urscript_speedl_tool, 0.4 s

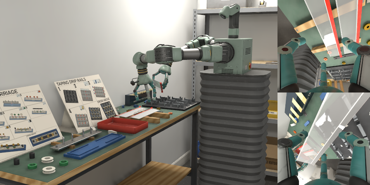R 154 368 2641, -36 88 -30, 93 31 -21, 92, tips 0 -56 147, 45 27 147, -46 27 147. L 48 386 2187, 16 99 5, -93 13 34, 106, tips 0 61 146, 53 -31 147, -53 -31 147. Base. Camera 505, 0 16 99, 100 0 0

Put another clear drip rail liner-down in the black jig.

speedl(in_tool([0.046, 0.004, 0.076, -0.48, 0.64, 0.53]), a=5) # right
rq_move(117) # right
set_thumb([0.000, 0.000, 0.000]) # right
set_index([0.000, 0.000, 0.000]) # right
set_middle([0.000, 0.000, 0.000]) # right
speedl(in_tool([0.060, 0.005, 0.111, -0.15, 0.17, 0.20]), a=5) # left
rq_move(64) # left
set_thumb([0.000, 0.000, 0.000]) # left
set_index([0.000, 0.000, 0.000]) # left
set_middle([0.000, 0.000, 0.000]) # left
set_base([0.000, 0.000, 0.000])
